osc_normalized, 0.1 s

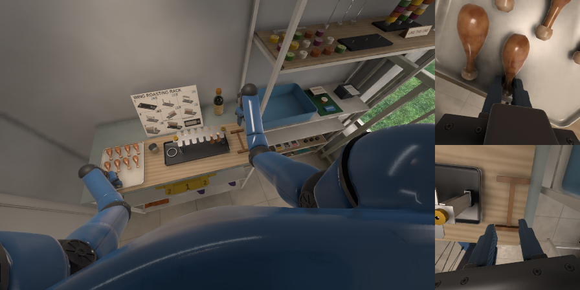R 602 -298 213, 0 0 -100, 27 -96 0, 36. L 464 510 30, 0 0 -100, 35 -94 0, 20. Base. Head -14 60. Camera 95 -16 904, 49 -12 -87, -24 -97 0

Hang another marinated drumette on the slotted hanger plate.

[0.000, 0.000, 0.000, 0.000, 0.000, 0.000, 0.23, 0.014, 0.003, 0.044, 0.000, 0.000, 0.000, 0.59, 0.000, 0.000, 0.000, 0.000, 0.000]
